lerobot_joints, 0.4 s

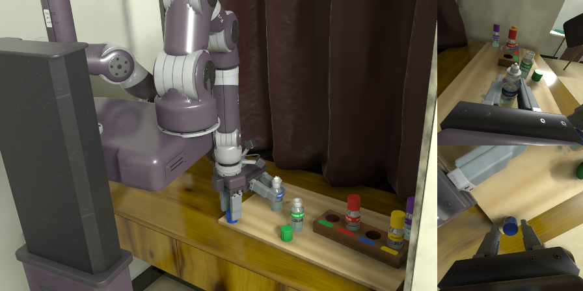R joints -6 21 96 65 -15 -1 -124, 266 -166 45, -1 1 -100, -57 -82 0, 46. L joints -34 101 25 22 -81 -67 -148, 365 -262 67, -24 -93 -26, -97 25 0, 33. Torso joints 830. Base. Camera -734 -704 770, 79 44 -42, 46 -88 -6
{"right_j1.pos": -6.1, "right_j2.pos": 20.6, "right_j3.pos": 95.9, "right_j4.pos": 65.3, "right_j5.pos": -14.8, "right_j6.pos": -1.3, "right_j7.pos": -124.4, "right_grip.pos": 49, "left_j1.pos": -34.1, "left_j2.pos": 101.3, "left_j3.pos": 25.1, "left_j4.pos": 22.4, "left_j5.pos": -81.3, "left_j6.pos": -67.0, "left_j7.pos": -147.9, "left_grip.pos": 35, "t1.pos": 830.1, "forward.pos": 0.0, "left.pos": 0.0, "turn_left.pos": 0.0}

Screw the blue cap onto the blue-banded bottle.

{"right_j1.pos": -6.1, "right_j2.pos": 23.1, "right_j3.pos": 96.3, "right_j4.pos": 63.0, "right_j5.pos": -8.7, "right_j6.pos": -2.0, "right_j7.pos": -130.7, "right_grip.pos": 49, "left_j1.pos": -34.1, "left_j2.pos": 101.5, "left_j3.pos": 24.9, "left_j4.pos": 22.3, "left_j5.pos": -81.4, "left_j6.pos": -66.8, "left_j7.pos": -147.8, "left_grip.pos": 33, "t1.pos": 830.0, "forward.pos": 0.0, "left.pos": 0.0, "turn_left.pos": 0.0}
